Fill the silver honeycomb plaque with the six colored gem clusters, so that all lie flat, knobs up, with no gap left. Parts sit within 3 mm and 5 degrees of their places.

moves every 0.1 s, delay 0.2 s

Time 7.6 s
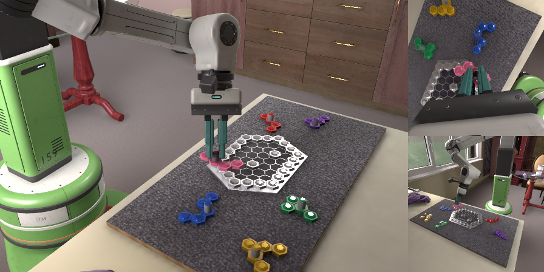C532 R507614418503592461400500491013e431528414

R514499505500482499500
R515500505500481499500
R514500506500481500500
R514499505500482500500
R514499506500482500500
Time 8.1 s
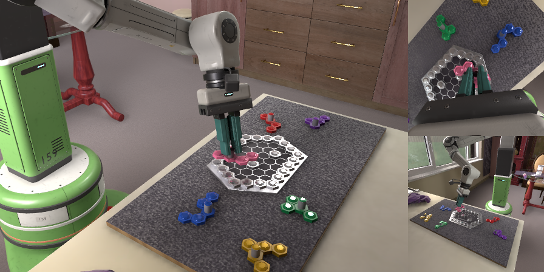C532 R515614421517592465410500457013e435523412

R515500506500482500500e507492497
R514500506501482500500e501501500
R514499506501481500500e500500500
R514499506500481499500
R514500506500482499500
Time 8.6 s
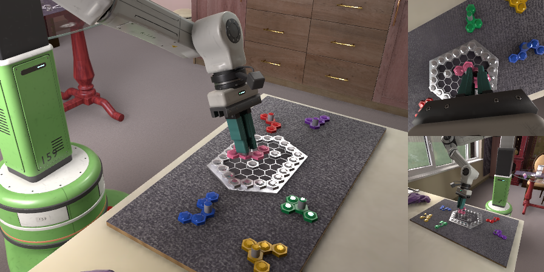C532 R523614424527592473429500429013e438520411

R514500506500482500500e507496499
R514499506500482500500e505500500
R514499506500481500500e508495499
R514499506500481500500e509491498
R514500506500482500500e509498500
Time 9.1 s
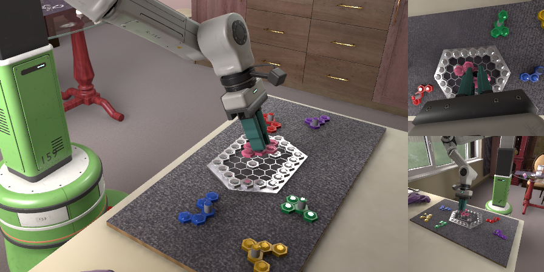C532 R531614427535592484458500409013e442517410

R514501506500482500500e511497500
R514501507500482500500e516491499
R513502506500482500500e513492499
R512504506500481499500e514494500
R510504504500483499500e516490500
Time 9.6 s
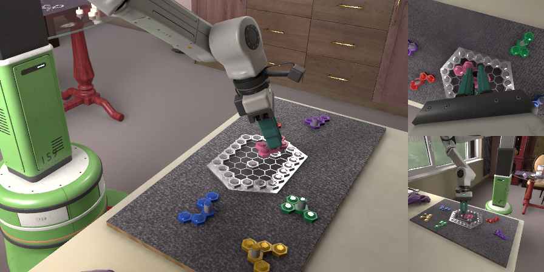C532 R539615431539592497492500400013e449514410

R507503504500485500500e517487500
R504502502500490500500e512489500
R502501501500495500500e506493500
Re502497500
hold
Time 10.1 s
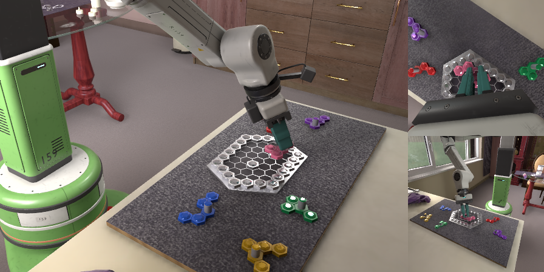C532 R543617433539592507518500402013e456509410

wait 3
R500501500
R500503500
R499504499
R499505499
R499505499
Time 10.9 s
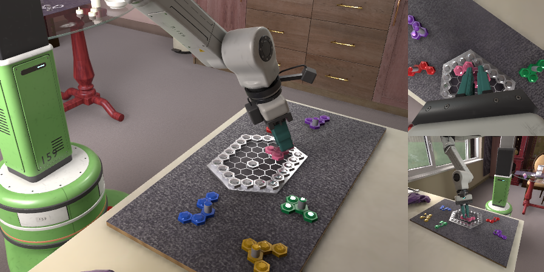C532 R543618433539592507519500402013e456510410

R500505500
R500505500
R500505500
R500505500
R500505500
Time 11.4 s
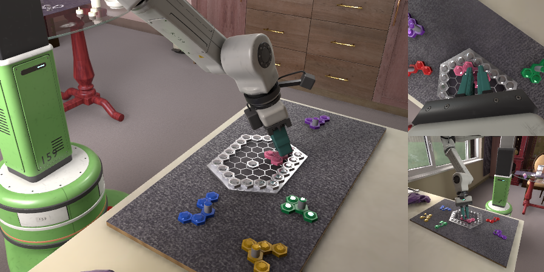C532 R543621432539592507519500402013e456513410

R500505500
R500504500
R500503500
hold
hold
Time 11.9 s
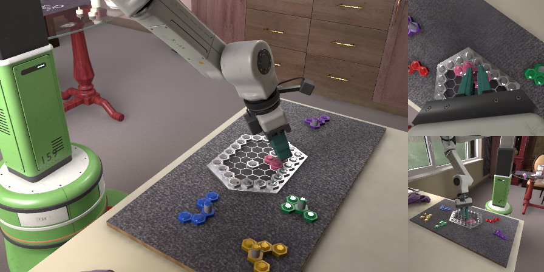C532 R543623432539592507519500402013e457515411

R499501501500500500513
hold
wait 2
R500501500
hold
hold
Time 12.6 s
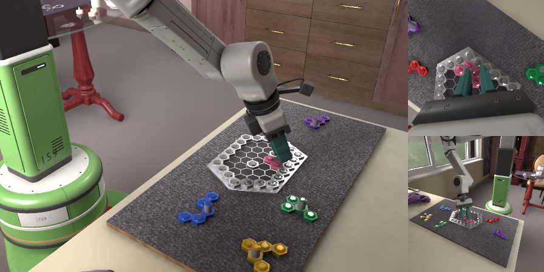C532 R543624432538592507519500402026e457515411

hold
R500495500
R500491501
R501483503e498491498
R504478506500501500500
R511479516500503500500
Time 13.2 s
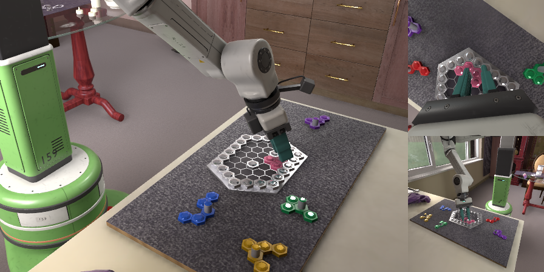C532 R543621433538592507519500402026e456512410

R518485527500505500500
R524492535500506500500
R528497540500506500500
R529501542500506500500
R528503542500506499500
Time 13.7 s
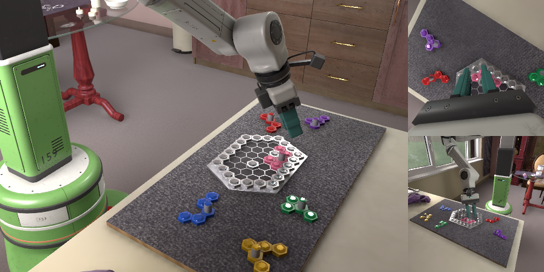C532 R552613446539592504511500401026e465516413

R527505540500506499500
R525506538500505499500
R520506531500505500500
R515505523500505500500
R509503513
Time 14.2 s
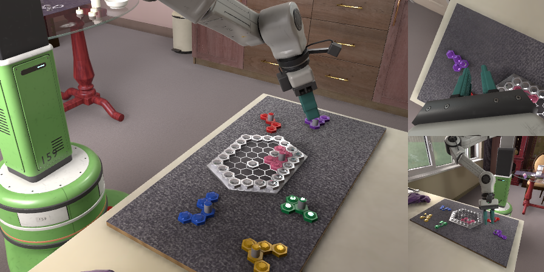C532 R566616467540592500500500400026e481527422

R505501507500501499500
hold
hold
hold
hold
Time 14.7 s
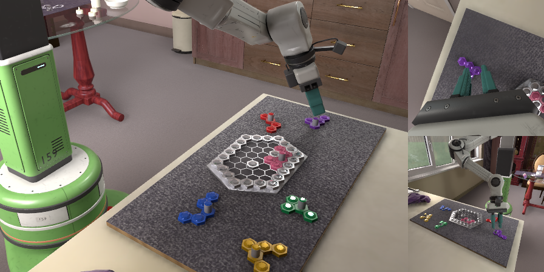C532 R570617472540592499496500400026e484530425

hold
R500503500
R501507500500501500500
R501511501
R500512501
R500511500
R500510500500500500492
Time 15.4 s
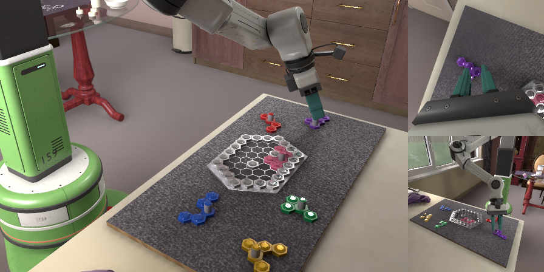C532 R570621472540592498496500400026e484533427

R500507500
R500504500
hold
hold
R500499500500500500482
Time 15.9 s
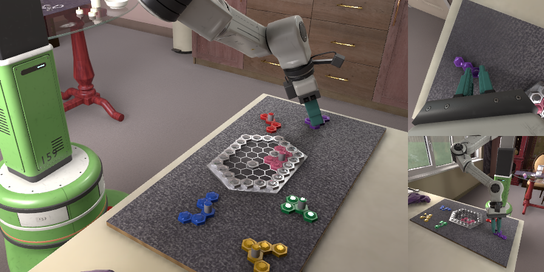C532 R571625472540592498496500400018e484535428

hold
hold
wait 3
R500496500
R499491499
R497484497
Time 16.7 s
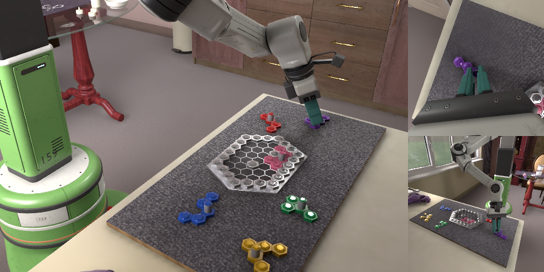C532 R571624472540592498496500400013e484534428

R494478494500499500500
R485479487500497500500
R476485478500497501500e473485480
R468492470500497501500e464487479
R464498467500496500500
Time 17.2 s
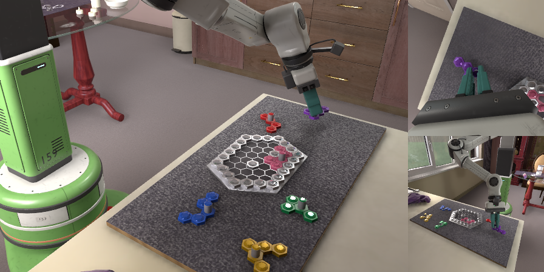C532 R566615468540592499498500400013e477527421

R462500465500496500500
R462502465501496500500
R463503466501496500500
R465504468500496500500
R472504474500497500500
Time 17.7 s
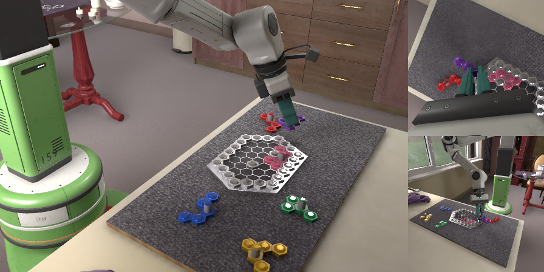C532 R544615448540592503506500400013e455519411

R479504480500497500500
R488502488
R494501494
hold
hold
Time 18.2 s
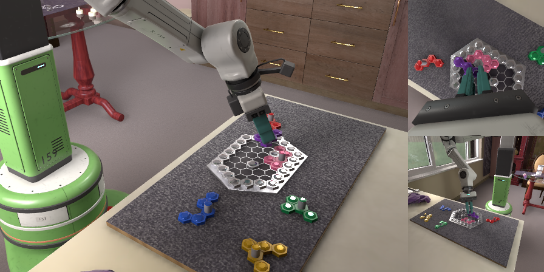C532 R534616439540591504510500401013e446514409

hold
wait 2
R500501500
R499503500
R499505501
R499505501
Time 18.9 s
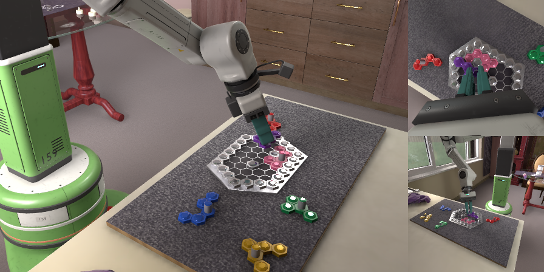C532 R534617438540592504510500401013e446515409

R500505500
R500505499
R500505500e499508502
R500505500e496510502
R499505500e495512503
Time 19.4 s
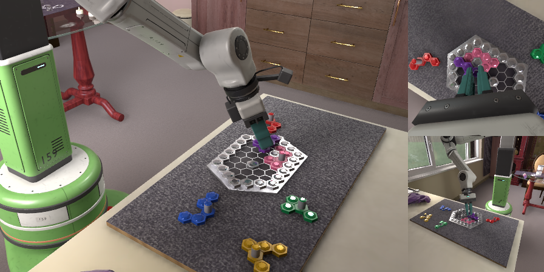C532 R534620439540592504510500401013e445518410

R499505500e495511503
R500504500e497510503
R500505500e499507502
R500503500e500503501
Re500501500
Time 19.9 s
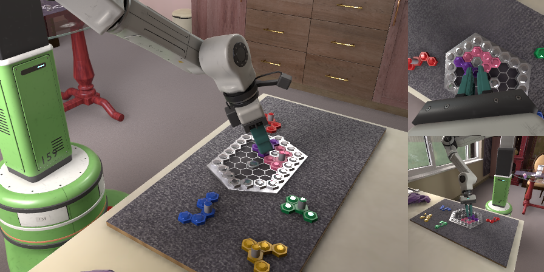C532 R534623438540592504510500401013e443523411

hold
hold
R500500500
R500500500500499500513
hold
hold
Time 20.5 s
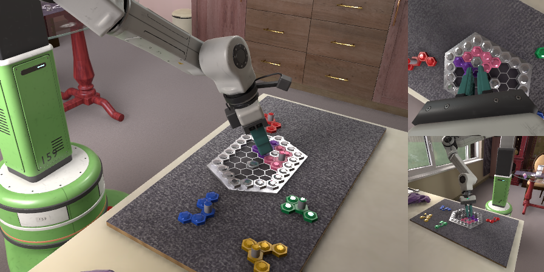C532 R534623438540591504510500401013e443523411

hold
hold
hold
hold
hold
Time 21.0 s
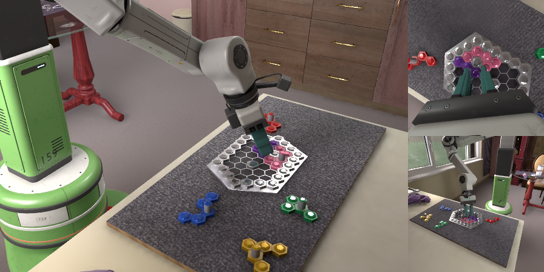C532 R534623439540592505511500401026e443523411

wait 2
R500496500
R500491501
R500484503
R502479508
R505481521500500501500e506495499
R509486535e513508503
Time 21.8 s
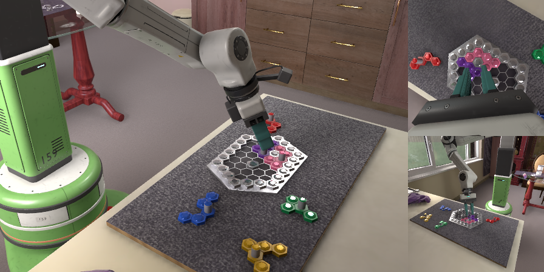C532 R534617440540592505511500401026e443518410

R511494547500499501500
R513500551
R513504552500499500500
R512506549
R509506541500499500500
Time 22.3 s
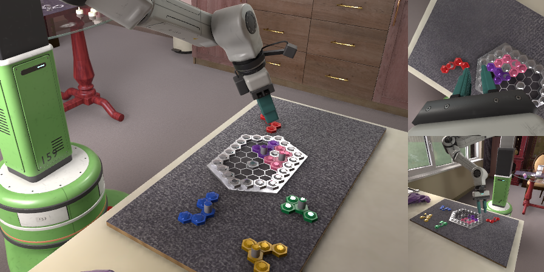C532 R540615464539592505512500401026e455527414

R507505531e518518512
R504504518e510512508
R502502508e505506504
Re502502502
hold
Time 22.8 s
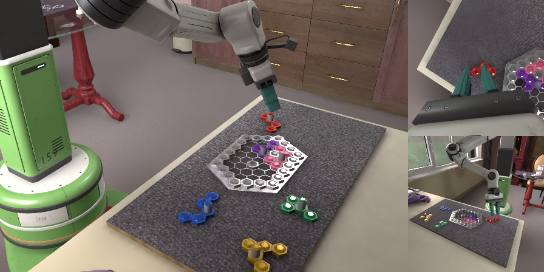C532 R544617478539592505513500401026e463535419

hold
R500500500
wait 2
R500503500
R500506500
R500510501
R500512501
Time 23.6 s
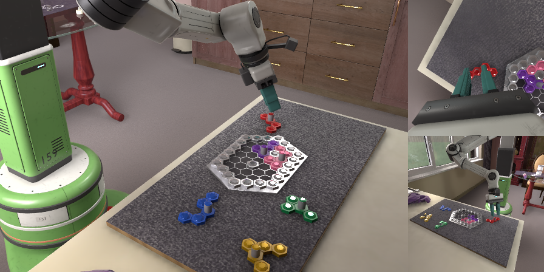C532 R544618478539592505513500401026e463536420

R500512500499500501500
R499509500499500501492
R499506500500500500500
R500504500
R500502500
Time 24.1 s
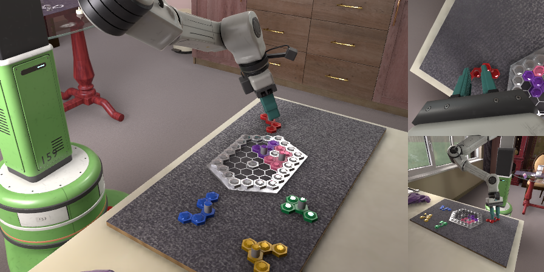C532 R544624479538592505513500401026e464539421

hold
R500500500500500500482
hold
hold
hold
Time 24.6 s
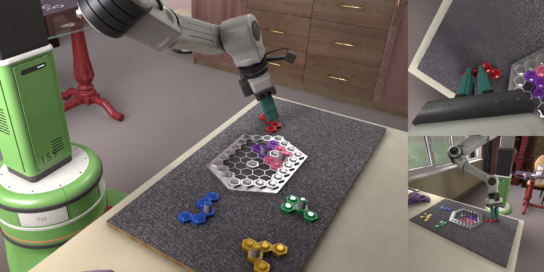C532 R544625479538592505513500401013e464540421

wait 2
R500496500
R500491500
R500483499500502500500e497495496
R499478496500505500500
R497479491500511500500
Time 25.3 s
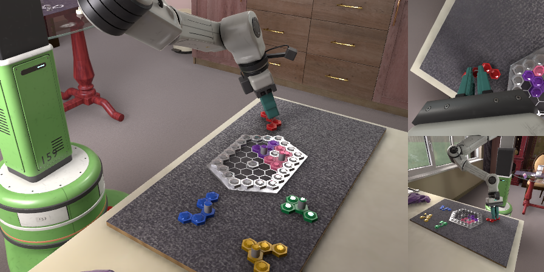C532 R544621479538592505512500401013e463538420

R496485486500516500500
R495492482500519500500
R495497479499519500500
R494499479499519500500
R494500479500519500500
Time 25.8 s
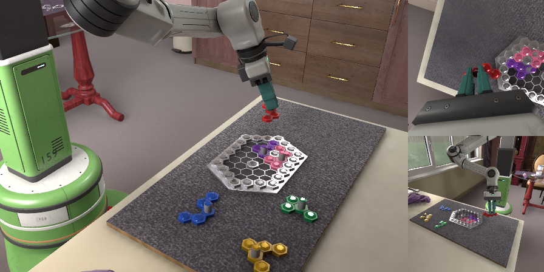C532 R542614470538592493483500401013e457539420

R494500478500520500500
R494500478500520500500
R494500478500519500500e488512506
R493500478499519500500
R493500479499519500500
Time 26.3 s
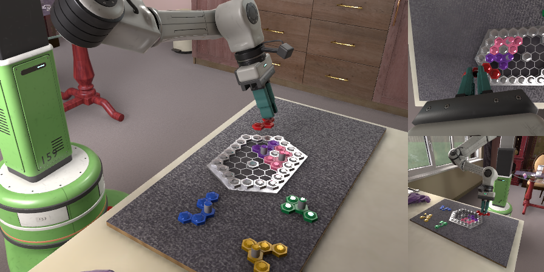C532 R538614459533592481449500414013e450545422

R494499479500519500500
R493499478500519500500
R493500479500519501500
R493500479500519501500
R494499479499519500500
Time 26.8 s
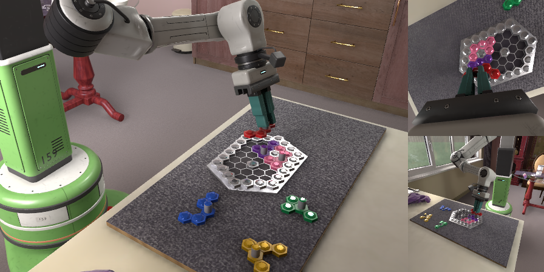C532 R535614447524592470422500438013e446550425

R493500479499519500500
R493500479500519500500
R493500479500519500500
R493499479500520500500
R493499479500520500500
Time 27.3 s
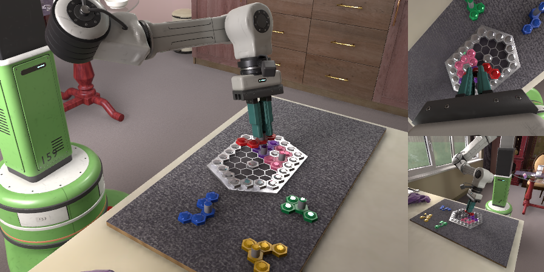C532 R531614435511592463405500470013e445554427

R493500480500519500500
R493501480499519500500
R494501480499519500500
R494502480500519500500
R494504481500519500500
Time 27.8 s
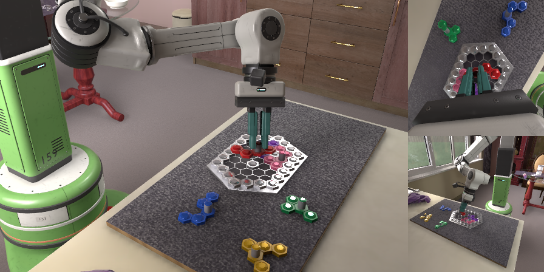C532 R527615424497592461400500507013e445557430

R494505485500517500500
R496503489499515500500
R498502494499511500500
R499501498500506500500
R499500499
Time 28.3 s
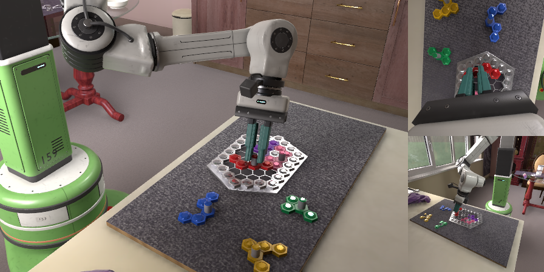C532 R525617417486592464407500536013e448560433

hold
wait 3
R500501500
R500503500
R500504500
R500505500
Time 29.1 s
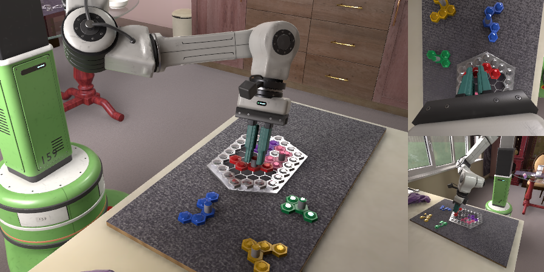C532 R525617416485592464407500537013e448560433

R500505501
R500505501
R500505500
R500505500
R500505500
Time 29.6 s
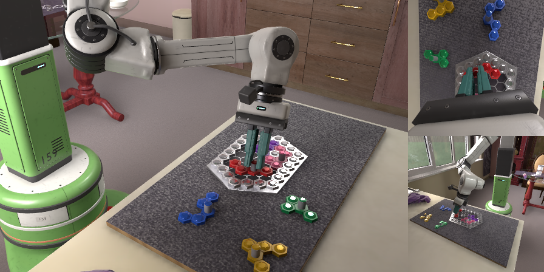C532 R525620416485592464407500537013e448561434

R500505500
R500505501
R500505501
R500504500
hold
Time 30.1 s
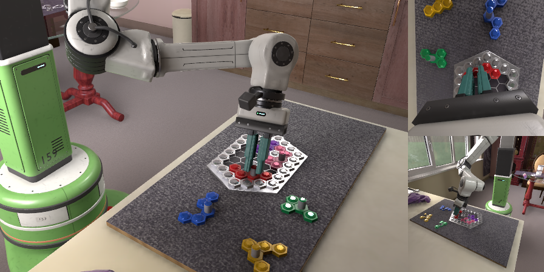C532 R525623417485592464407500537013e448562435

hold
R500500500500500500513
hold
hold
hold
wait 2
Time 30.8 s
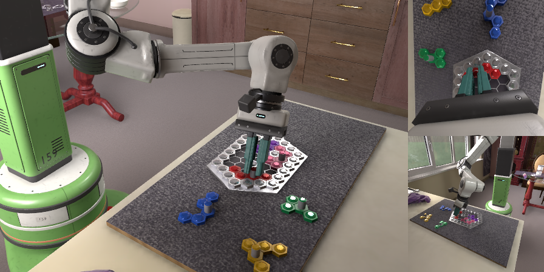C532 R525624416486592464407500537022e448562435

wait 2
R499496500
R499491499
R500484497500499500500
R500478492
R498480479499498500500
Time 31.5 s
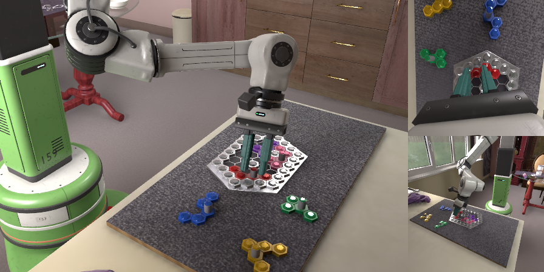C532 R524621416486592464407500537026e448561434

R497485465499496500500
R496492455499496501500
R495497449499496501500
R495500446499496500500
R495502446499496500500
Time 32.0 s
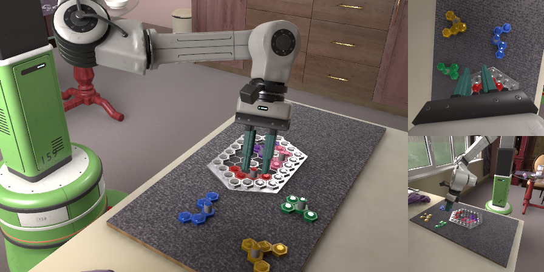C532 R523613396487591462405499531026e446553427

R495504449499496500500
R496506452499496499500
R497506460499496499500
R498505471499496500500
R499503483
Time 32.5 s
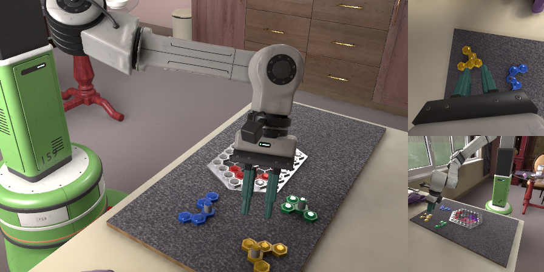C532 R520615371490591460403500525026e448547423

R499501492499499500500
R500501498
hold
hold
hold
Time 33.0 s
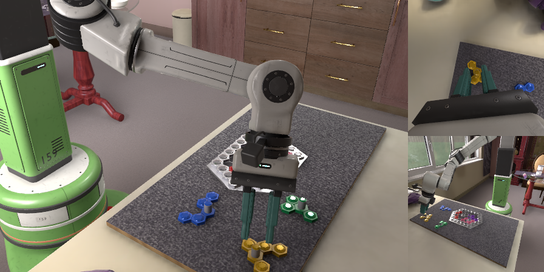C532 R520617365490591459402500522026e449546422

hold
R500502500
R500506500
R499510500
R499512500
R500512501
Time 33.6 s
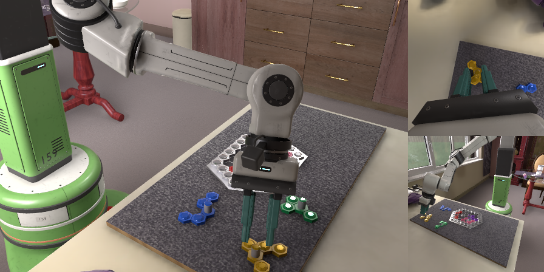C532 R520620365490591459402500522026e450547423

R500510501500499500492
R500507500
R500504500
hold
hold
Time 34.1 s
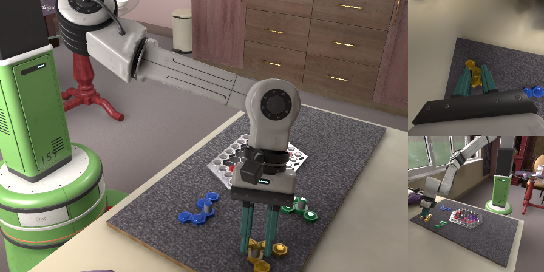C532 R520624365491591459402500521021e451549424

R499499500500501500482
hold
hold
hold
hold
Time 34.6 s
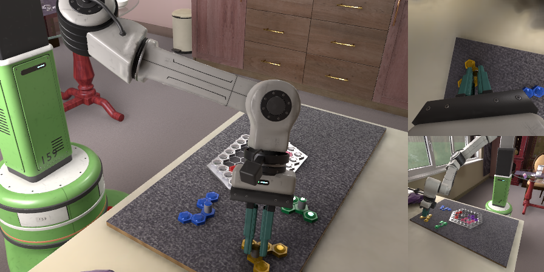C532 R520624365490591459402500522013e451549424

hold
R500496500
R500491500e497494496
R500483500500502500500
R500478502500505500500
R501480506500510500500
R501485509500515500500
R502492512500518500500
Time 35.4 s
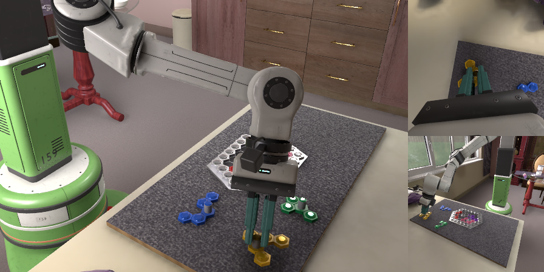C532 R520617366489591459404500527013e450546422

R501497514500519500500
R502499515500519500500
R502500514501519500500
R501500514501518500500
R501500515500518501500
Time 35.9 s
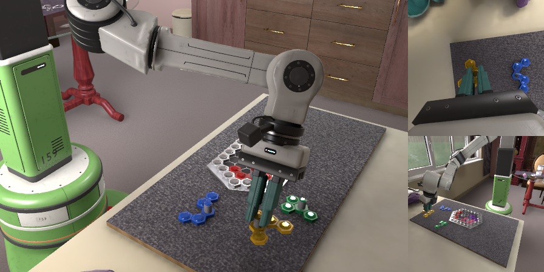C532 R521614373476591466418500558013e458548425

R502500515500519501500e514500505
R502500515500519500500
R502499514500518500500
R502499515500518500500
R502499514500518500500
